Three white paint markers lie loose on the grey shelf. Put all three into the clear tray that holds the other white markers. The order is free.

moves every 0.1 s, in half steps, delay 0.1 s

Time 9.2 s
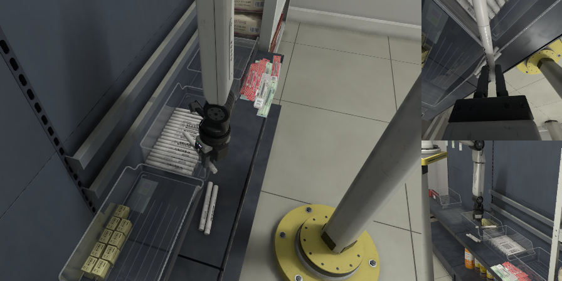C549 R499654369490599503580506560012

R473500555504466500500
R475502554506464499500
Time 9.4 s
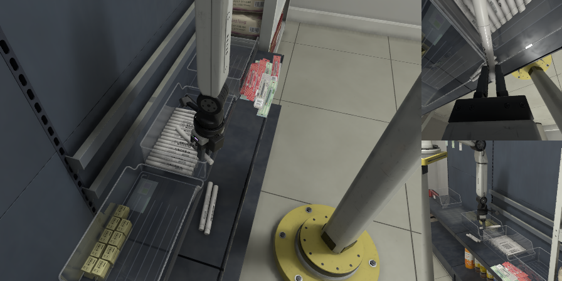C549 R496654375490599503571505570012

R476514548505464497500
R481530541505466497500
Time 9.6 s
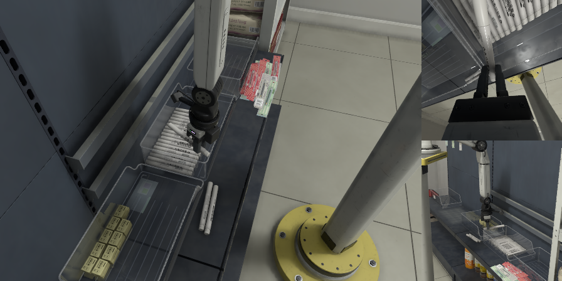C549 R494655381490599504561503579012

R490546522504466500500
R498556504504466500500
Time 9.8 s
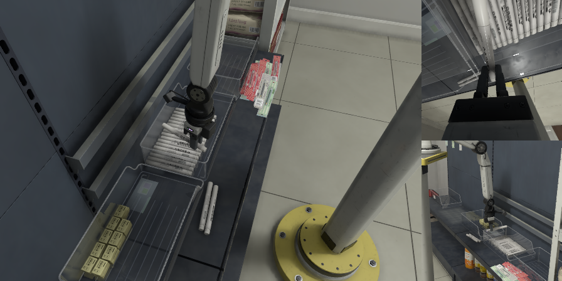C549 R491658385491600504551501586012

R501560494502472499500
R503556493500480500500
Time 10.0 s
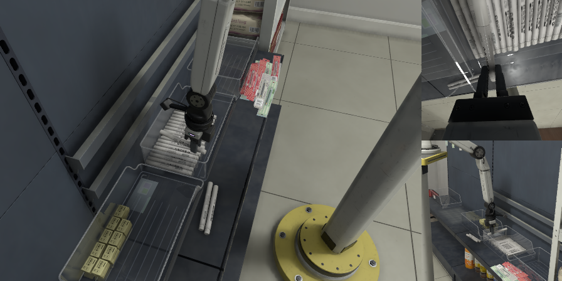C549 R491664386491599504539500592012

R505548492
R504538495
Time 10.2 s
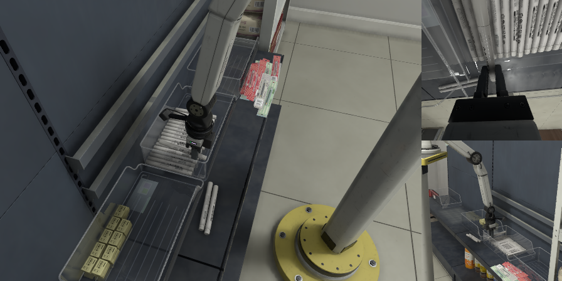C549 R491670385491599504532500595012

R501522497
R500508500
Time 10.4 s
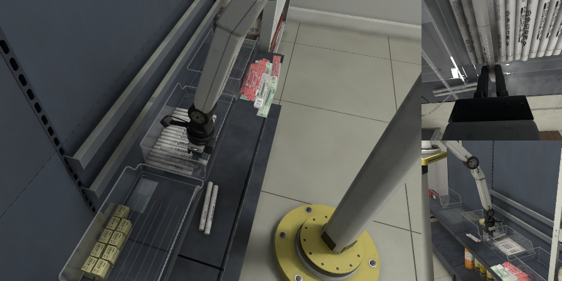C549 R492674385490599504531500595012

hold
hold
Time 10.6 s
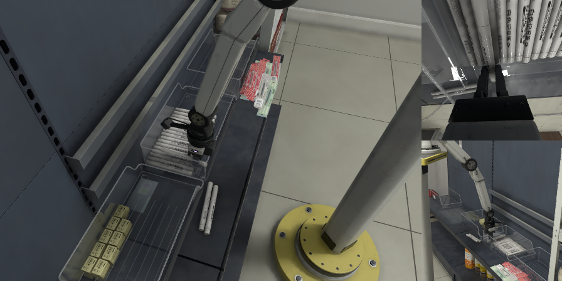C549 R492675384490599504531500595012

R500500500500500500510
R500500500500500500508
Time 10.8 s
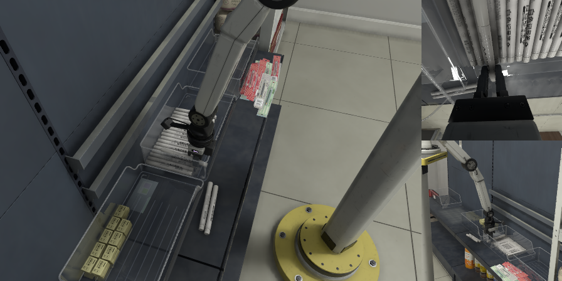C549 R492675385490599504531500595012

hold
hold
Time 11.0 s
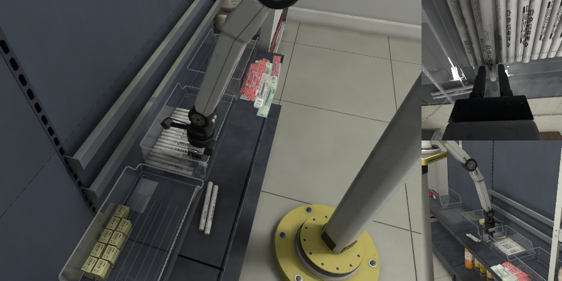C549 R492675385490599504531500595020

R500488500500502500500
R500466500500508500500
